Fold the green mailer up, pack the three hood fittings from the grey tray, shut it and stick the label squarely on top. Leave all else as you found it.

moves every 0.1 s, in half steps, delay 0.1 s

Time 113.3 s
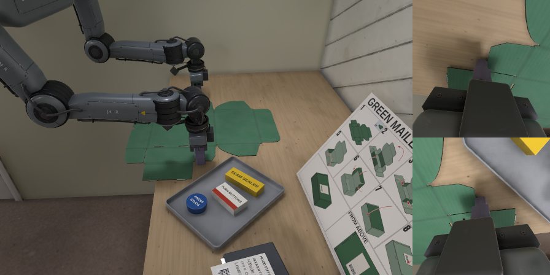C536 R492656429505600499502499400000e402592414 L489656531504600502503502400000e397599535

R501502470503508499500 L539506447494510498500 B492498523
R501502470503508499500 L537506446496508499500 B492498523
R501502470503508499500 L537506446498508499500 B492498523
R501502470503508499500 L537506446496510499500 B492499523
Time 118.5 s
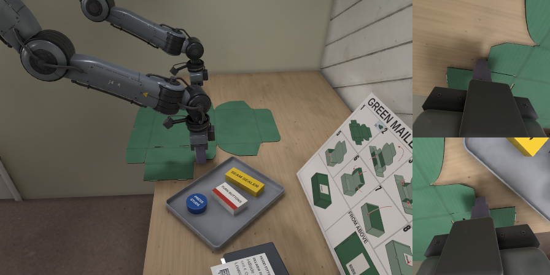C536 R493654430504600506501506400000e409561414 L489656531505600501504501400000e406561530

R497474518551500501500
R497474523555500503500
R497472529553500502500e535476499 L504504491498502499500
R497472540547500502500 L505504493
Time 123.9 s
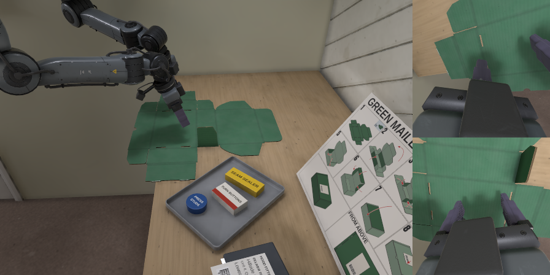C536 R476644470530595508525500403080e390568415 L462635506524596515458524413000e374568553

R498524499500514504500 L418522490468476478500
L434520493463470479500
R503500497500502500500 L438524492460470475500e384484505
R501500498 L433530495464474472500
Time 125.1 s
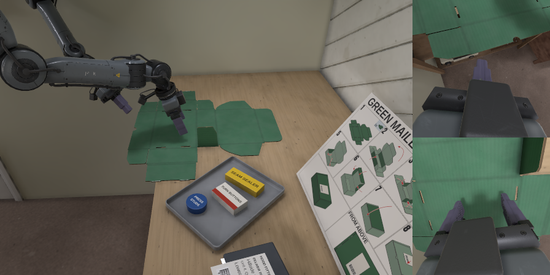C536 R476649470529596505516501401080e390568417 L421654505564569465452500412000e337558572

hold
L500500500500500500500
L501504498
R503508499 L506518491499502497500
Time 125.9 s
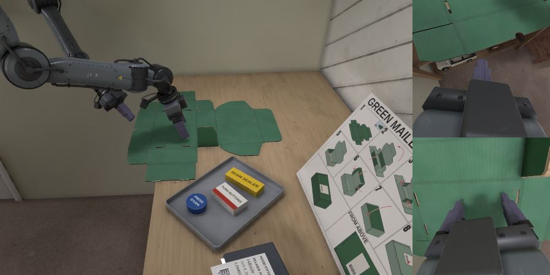C536 R477654470528596505517501401080e393567419 L426664502567565463451501413000e343563564

R498518499 L547528495500492500500
R494516500 L526490500
R492520499 L502450501502498505500
R492522499 L492434503504498510500
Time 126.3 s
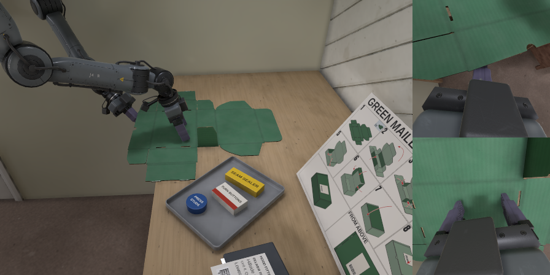C536 R478655470529596505516500401080e393567419 L432662501567566466454500411000e344564562

L504432501507496514500
R491522501501498503500 L517434500511494522500
L530440501514494529500
L543448500515494532500
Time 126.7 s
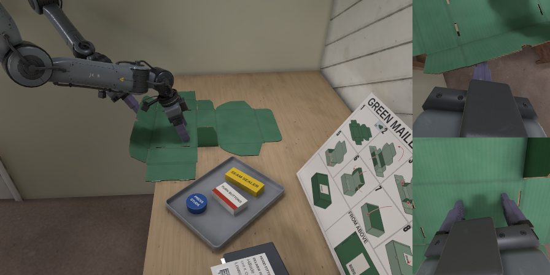C536 R478655470529596505516500401080e393567419 L434649502556579474458500409000e343562567

L552458499514494534500
L559472498514494536500
L567482499513494533500
L568498502510494528500
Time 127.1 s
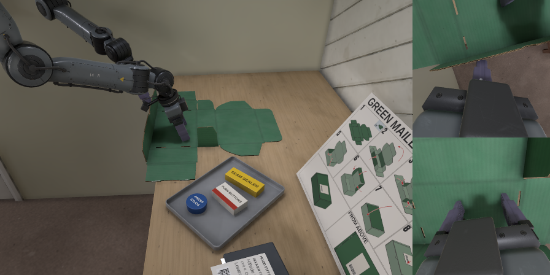C536 R478655470529596505516500401080e393567419 L446643502534593487463500407000e355567558

L566510503508494523500
L549516502507496516500
L530512501503498508500
L506498502502500505500
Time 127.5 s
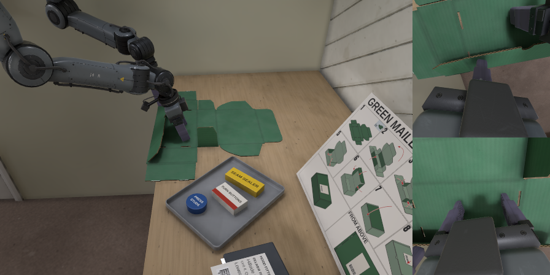C536 R478655470529596505516500401080e393567419 L456646502521597492465500406000e367570547

L487482501
L470470501501504503500
L465462501501502503500
L483460506503480503500
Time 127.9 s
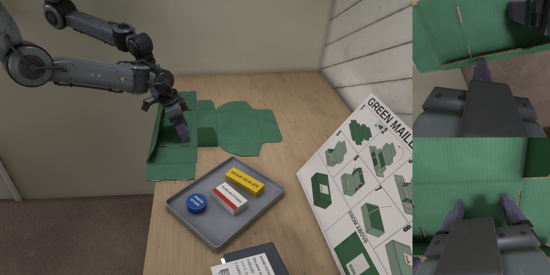C536 R478655470529596505516500401080e393567419 L451640502519598493464500407000e362570547

L511460515504458501500
L539470531503454503500
L561486546501460507500
L581500556499472508500
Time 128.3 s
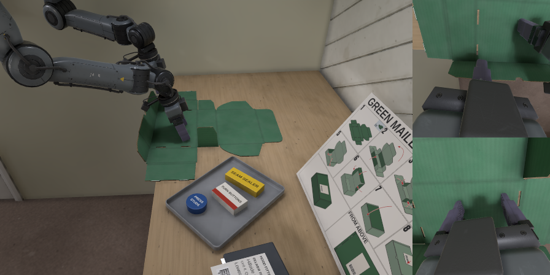C536 R478655470529596505516500401080e393567419 L459633508516599501495502400000e367570544

L589510564499484508500
L588520566499492508500
L585530567499496508500
L577546566500498506500
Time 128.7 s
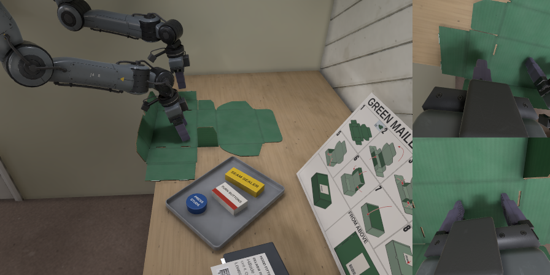C536 R478655470529596505516500401080e393567419 L479638522509600501503500400000e386568537

L566558561500500506500
L547556549
L531542534501500503500
L511526520
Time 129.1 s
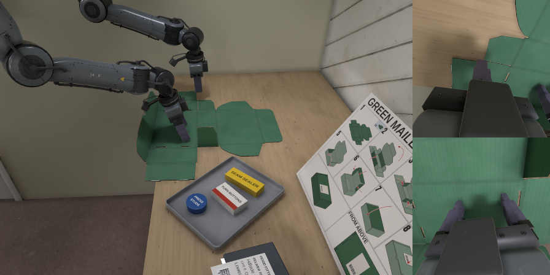C536 R478655470529596505516500401080e393567419 L491649532505600500503500400000e404561539

L503508508
hold
hold
L499508502500502500500
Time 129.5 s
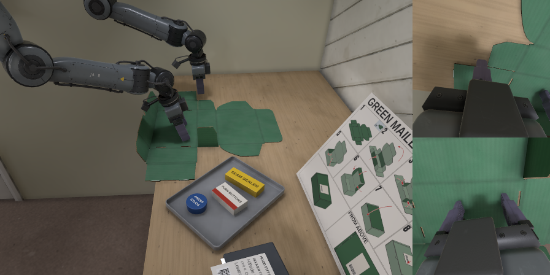C536 R478655470529596505516500401080e393567419 L492650533505600500503500400000e405561539

L502518501
L504522500
L501524496500502500500
L499520497
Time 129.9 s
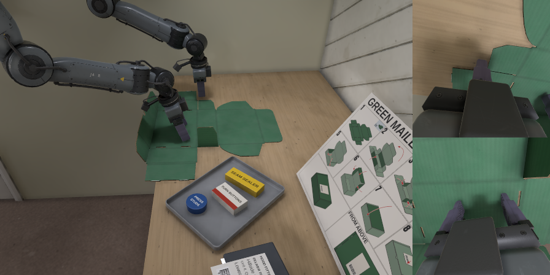C536 R478655470529596505516500401080e393567419 L493654532505600500502500400000e409558539

L495514496
L496508490
L498504484
L497502486
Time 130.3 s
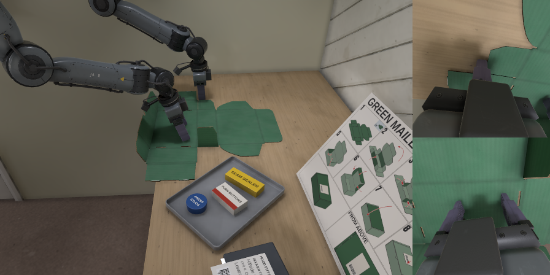C536 R478655470529596505516500401080e393567419 L493656531505600501502501400000e411557538

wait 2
L497502490
L496502488
L496500488
L496496488
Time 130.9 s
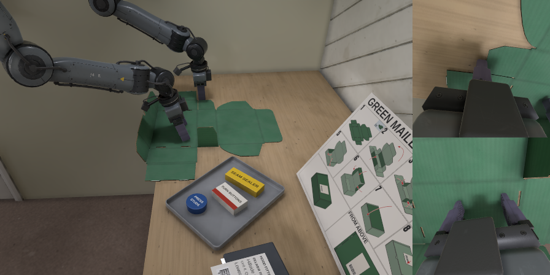C536 R478655470529596505516500401080e393567419 L493656531505600502502501400000e411557537

L496492488494500500500
L496490488487500499500
L496484488472502500500
L497478486458502498500
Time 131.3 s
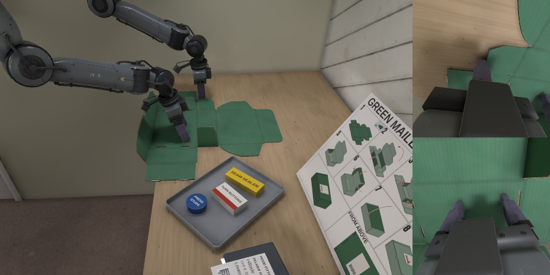C536 R478655470529596505516500401080e393567419 L493653530506600492502492400000e409559538

L496478483451500498500
L496478479447500498500
L496474473447502498500
L497472464453502498500
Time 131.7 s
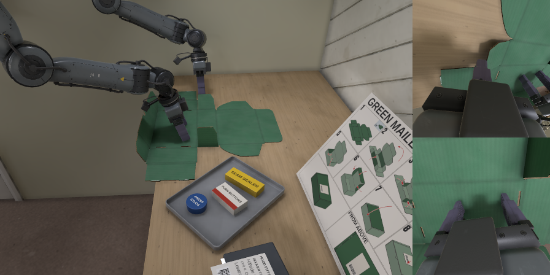C536 R478655470529596505516500401080e393567419 L493647527507589456502455411000e413556540

L498474447468500500500
L497482432
L497500421509500499500
L497516412525500502500
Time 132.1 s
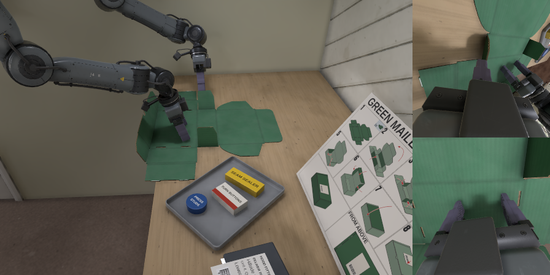C536 R478655470528596505516500401080e393567419 L493641518507585447501447415000e412556535

L497528410536500502500
R490522498 L501524438541498499500
L499536444541498499500
L499548454539500500500
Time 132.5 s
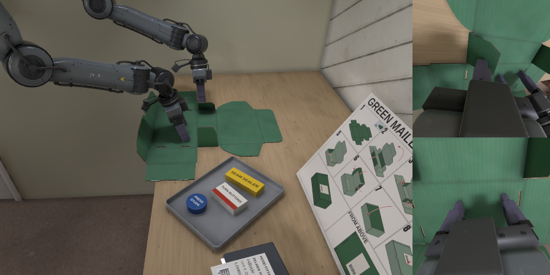C536 R478655470529596505516500401080e393567419 L493648501506596474502473404000e409558527

L499544476526500500500
L499528493513500501500
L497498503502500501500
L496472511496500499500
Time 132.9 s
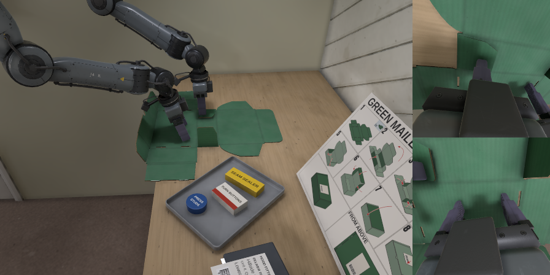C536 R478655470529596505516500401080e393567419 L493654498505599486502486401000e414554524

L497444525503500499500
L500426537513498499510
L507424542520498493508
L512434544523500490529
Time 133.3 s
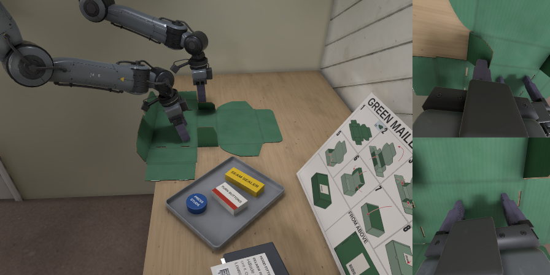C536 R478655470529596505516500401080e393567419 L494639504509599493502493400000e404561528

L515452536515500489500
L518470525502500490533
L513486516497500492500
L510492508496500494500
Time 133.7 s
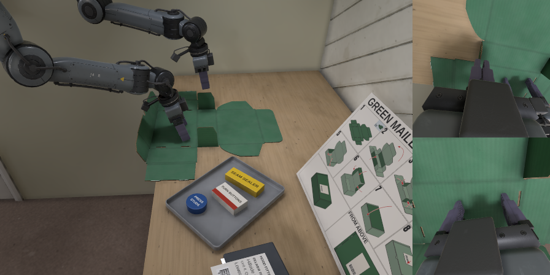C536 R478655470529596505516500401080e393567419 L498631510516599498502498400015e402562532

L503498503
hold
hold
hold
hold
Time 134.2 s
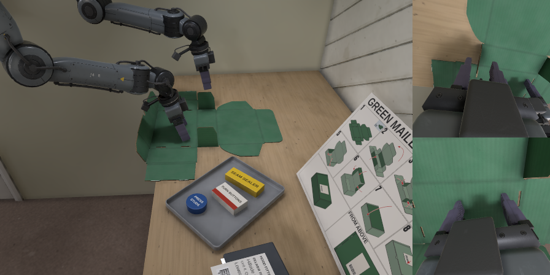C536 R478655470529596505516500401080e393567419 L499631510518598497502497400040e402562532

hold
hold
L497502501
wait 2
L497518501498500499497
L497538501
L497550503496500500500
L499554504
